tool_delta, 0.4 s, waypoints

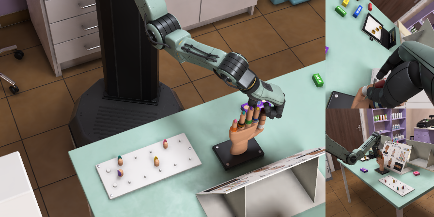R 348 1392 1043, 4 99 -16, 99 -1 14, 13, tips 27 34 148, 21 80 150, 8 53 85, -13 49 78. Base. Camera 1562, 1 79 61, 100 -1 0

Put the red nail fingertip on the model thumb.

R493495503500500499513t476486499i500500500m500500504r500500501 B500500500
